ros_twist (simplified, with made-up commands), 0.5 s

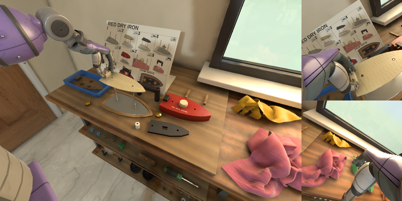R 462 -202 218, 0 0 -100, 100 0 0, 96, tips 15 -12 123, 21 106 124, 4 106 125, -13 107 122. L 420 503 170, 2 -8 -100, -97 -23 0, 27, tips 15 -26 124, 24 -68 125, 6 -68 125, -10 -43 56. Base. Head 41 43. Camera 175 54 458, 55 48 -68, 65 -76 0

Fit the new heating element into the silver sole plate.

right_twist: {linear: {x: 0.000, y: 0.000, z: 0.000}, angular: {x: 0.00, y: 0.00, z: 0.00}}
right_gripper: {position: 0.096}
right_thumb: {thumb_x: 0.000, thumb_y: 0.000, thumb_z: 0.000}
right_index: {index_x: 0.000, index_y: 0.000, index_z: 0.000}
right_middle: {middle_x: 0.000, middle_y: 0.000, middle_z: 0.000}
right_ring: {ring_x: 0.000, ring_y: 0.000, ring_z: 0.000}
left_twist: {linear: {x: 0.000, y: 0.000, z: -0.023}, angular: {x: 0.00, y: 0.00, z: 0.00}}
left_gripper: {position: 0.013}
left_thumb: {thumb_x: 0.000, thumb_y: 0.000, thumb_z: 0.000}
left_index: {index_x: 0.000, index_y: 0.000, index_z: 0.000}
left_middle: {middle_x: 0.000, middle_y: 0.000, middle_z: 0.000}
left_ring: {ring_x: 0.000, ring_y: 0.000, ring_z: 0.000}
cmd_vel: {linear: {x: 0.000, y: 0.000}, angular: {z: 0.000}}
head: {pan: 0.00, tilt: 0.00}
